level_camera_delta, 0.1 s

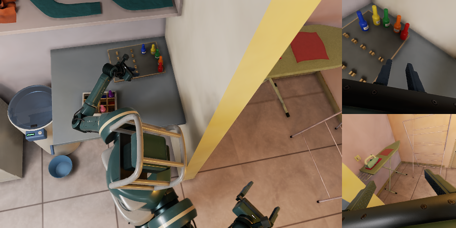R 387 949 123, 65 33 68, 71 5 -71, 110. L -124 1297 860, 55 71 44, 63 0 -78, 32. Base. Camera 1433, 6 91 42, 100 -6 0

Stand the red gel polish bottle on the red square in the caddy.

R500500500 L543500532499506502500 B500500500
